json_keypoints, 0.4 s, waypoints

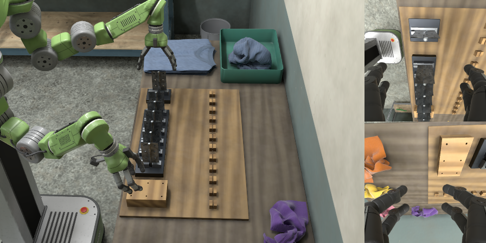R 539 -342 228, 43 0 -91, 0 100 0, 60, tips 18 -38 147, 18 38 146, -18 37 147, -18 -38 146. L 554 277 231, 0 -21 -98, 100 0 0, 126, tips 19 74 146, 18 -74 147, -18 -74 147, -18 74 147. Base. Camera 751 -1300 1369, -4 73 -68, 100 5 -2
{"right": {"points": [487.6, -342.1, 336.7, 538.7, -381.7, 228.1, 538.5, -301.9, 228.2], "thumb": [18.4, -37.9, 146.6], "index": [18.4, 37.8, 146.2], "middle": [-18.4, 37.4, 146.6], "ring": [-18.4, -37.7, 146.2]}, "left": {"points": [554.3, 302.0, 348.6, 626.9, 277.2, 230.9, 480.8, 277.4, 231.4], "thumb": [18.7, 74.1, 146.1], "index": [18.4, -74.0, 146.6], "middle": [-18.4, -74.1, 146.5], "ring": [-18.4, 74.0, 146.9]}, "base": [0.0, 0.0, 0.000]}

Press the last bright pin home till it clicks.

{"done": true}
